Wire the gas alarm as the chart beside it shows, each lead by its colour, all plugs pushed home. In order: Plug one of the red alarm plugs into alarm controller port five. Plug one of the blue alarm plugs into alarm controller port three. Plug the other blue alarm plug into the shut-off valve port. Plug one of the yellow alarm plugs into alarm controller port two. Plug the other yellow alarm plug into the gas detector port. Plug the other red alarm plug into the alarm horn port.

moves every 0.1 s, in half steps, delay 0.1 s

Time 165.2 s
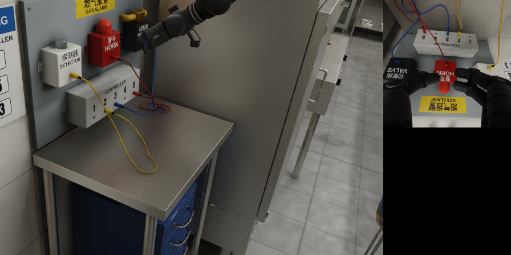C529 R478588532429564529462500407026t500475659i515524660m485524660e623460525

hold
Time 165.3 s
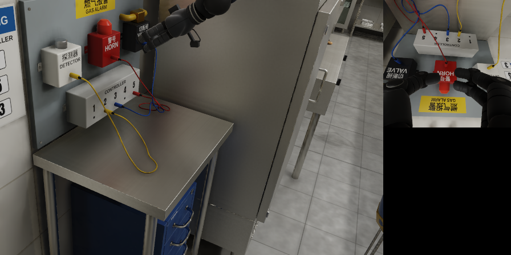C529 R478588532429564529462500407026t500475659i515524660m485524660e623460525

done
